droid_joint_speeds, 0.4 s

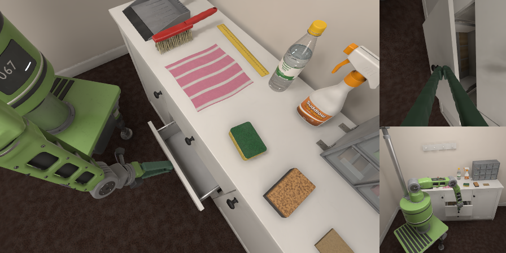R joints 27 92 78 91 31 -70, 659 -119 509, 38 38 -84, 59 60 54, 0. Torso joints 14. Camera 806 -253 1271, -10 42 -90, 98 21 -1

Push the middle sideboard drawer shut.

[-0.29, 0.05, -0.22, -0.01, -0.07, 0.34, 1.00, 0.000]
